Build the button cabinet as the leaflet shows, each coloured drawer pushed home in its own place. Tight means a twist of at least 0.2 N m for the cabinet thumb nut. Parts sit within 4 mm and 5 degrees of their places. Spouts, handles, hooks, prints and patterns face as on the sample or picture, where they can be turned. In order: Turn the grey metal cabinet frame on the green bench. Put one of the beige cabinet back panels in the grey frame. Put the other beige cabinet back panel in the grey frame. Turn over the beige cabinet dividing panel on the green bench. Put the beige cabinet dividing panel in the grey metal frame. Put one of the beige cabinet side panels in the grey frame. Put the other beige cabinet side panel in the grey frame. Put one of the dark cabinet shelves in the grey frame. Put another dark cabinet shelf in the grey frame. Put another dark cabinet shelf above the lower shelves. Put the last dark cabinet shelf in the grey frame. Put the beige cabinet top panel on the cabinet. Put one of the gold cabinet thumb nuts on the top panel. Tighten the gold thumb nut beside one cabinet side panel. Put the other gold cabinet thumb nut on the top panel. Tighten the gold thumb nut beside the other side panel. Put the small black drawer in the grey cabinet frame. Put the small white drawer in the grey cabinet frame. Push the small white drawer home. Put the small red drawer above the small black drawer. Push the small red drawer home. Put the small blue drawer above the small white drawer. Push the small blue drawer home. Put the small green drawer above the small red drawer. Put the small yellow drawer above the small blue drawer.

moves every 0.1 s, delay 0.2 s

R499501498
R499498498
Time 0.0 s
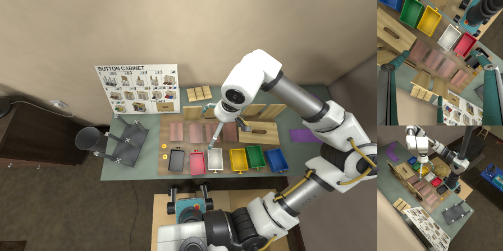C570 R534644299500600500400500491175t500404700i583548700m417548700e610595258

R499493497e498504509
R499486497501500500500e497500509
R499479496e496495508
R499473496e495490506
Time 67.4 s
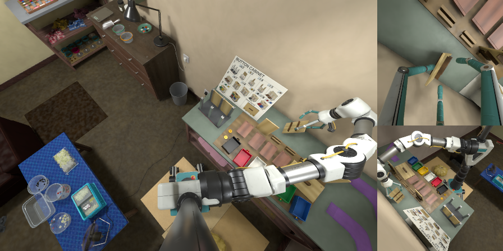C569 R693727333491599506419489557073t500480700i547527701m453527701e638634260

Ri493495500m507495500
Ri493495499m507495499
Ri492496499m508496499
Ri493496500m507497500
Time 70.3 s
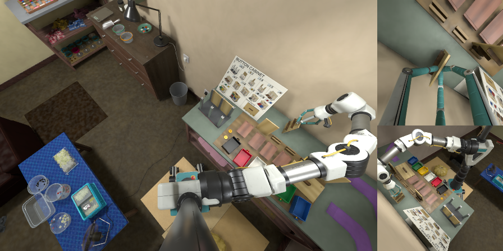C569 R686724339491599506418489557004t500489700i506504700m495505700e637630262

Ri478484488
Rm520485489
Rt500520492i479484489
hold
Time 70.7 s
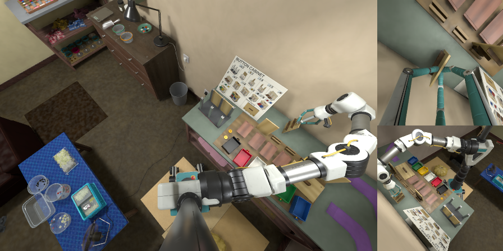C569 R686724339491599506418489557001t500491699i504504699m496504699e637630262

hold
hold
hold
Ri480483489m519484489
R495498496
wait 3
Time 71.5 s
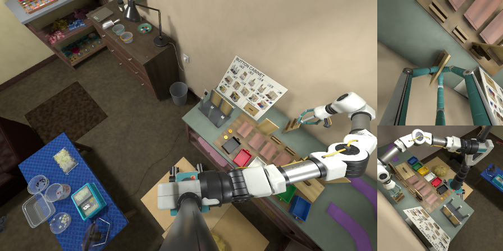C569 R686724339491599506418489557001t500490699i504504699m496504699e637630262

R495489495
R493479495501499499500i481482489m519483489
R487462498501494499500
R477449501502487498500
R462441505502475497500
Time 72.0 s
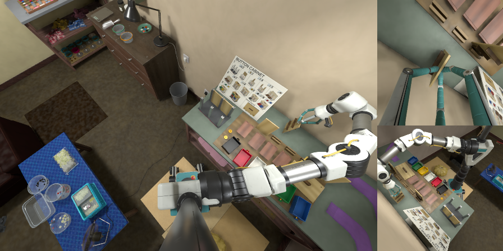C569 R686722339491599506418489556001t500490699i504503699m496503699e636629261

R447438509502464497500
R438438512502457496500i482482489m518483489
R433439514502453496500
R432440515502452496500
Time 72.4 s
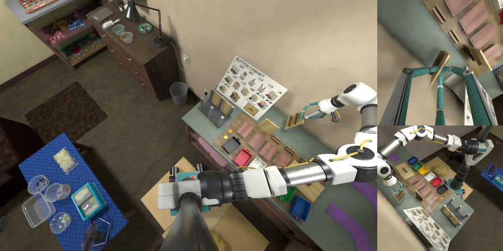C569 R678705341492600506407491537001t500490699i504503699m496503699e633618257

R430442515502451496500
R427448515502451496500
R424455516502450497500m517483490
R420465517502450497500
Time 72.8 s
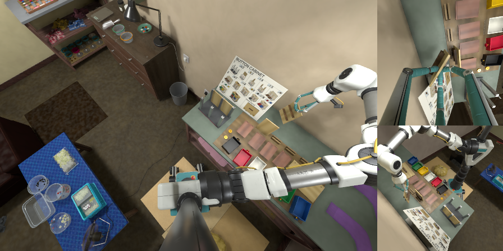C569 R657686346495600505401495485001t500490699i504503699m496503699e628607255

R417475519501450497500
R413485520501451497500
R411492520501451497500
R410496520501451498500
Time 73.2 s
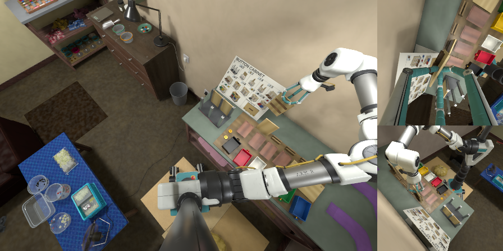C569 R633673352497600504423500436001t500490699i504503699m496503699e623599257

R410499520500451498500t500522491i483482489m516483490
R410500520500452498500
R410501521500452498500
R410501520500452498500e474500548
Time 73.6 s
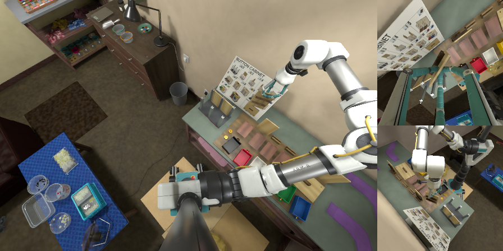C569 R606671359498600503468502405001t500490699i504503699m496503699e617594266

R410502520500451498500e477509552
R411504520500452499500e479518556
R416507519499454499500i484482490m515482490e480524557
R432514515499463500500e483524548
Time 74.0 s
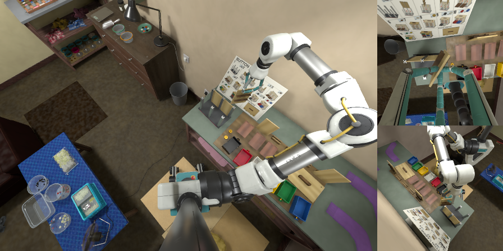C569 R578671366501600502520501402001t500490699i504503699m496503699e608591279

R450519511500473500500e487521537
R471519505
R485515501501492501500
R494509499
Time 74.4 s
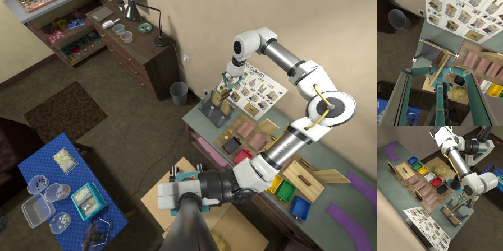C569 R556675371502600501560499420001t500489699i504502699m496502699e601596294

hold
Ri485481490m514482491
hold
hold
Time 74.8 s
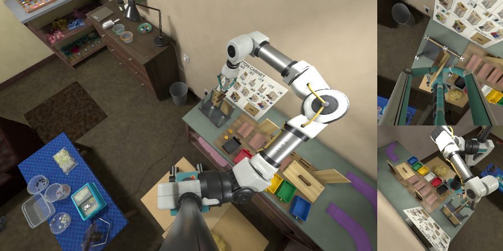C569 R552679372501600501566500425001t500489699i504502699m496502699e601598296

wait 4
R500503498
R500506498t500523491i486481491m513483492
R501508498
R500507498
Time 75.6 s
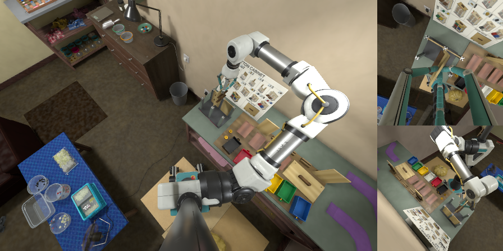C569 R552679372501600501566500425001t500489699i504502699m496502699e601598296

R499506498
R499505498
R499504498
R499504498
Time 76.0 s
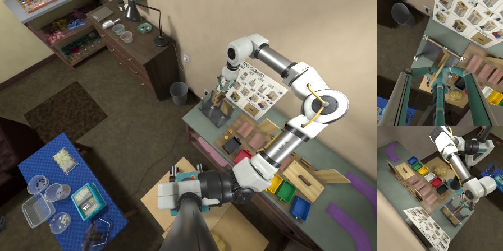C569 R553681372501600501566500425001t500489699i504502699m496502699e601599296

R498504498
R498504498
hold
hold
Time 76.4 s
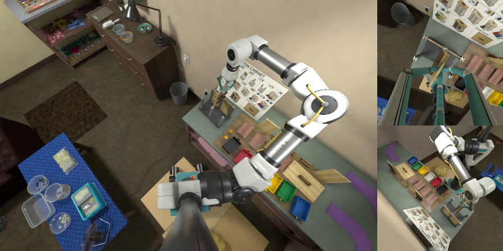C569 R553683372501600501566500425001t500489699i504502699m496502699e602599296

hold
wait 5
R498507499
R498514499
R499522499
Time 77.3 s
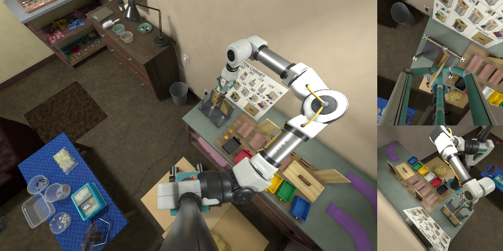C569 R553683372501600501566500425001t500489699i504502699m496502699e602599297

R499528499
R499538498
R499547498
R499555498e506526516
